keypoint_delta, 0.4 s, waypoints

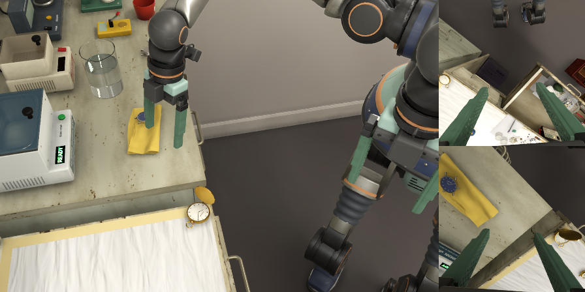R -121 649 595, -13 98 -14, 75 0 -66, 74. L 225 483 334, 0 100 0, 84 0 -55, 80. Camera 751, -1 76 65, 100 1 0

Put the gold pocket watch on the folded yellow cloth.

R557502344521506521539505544 L500500500
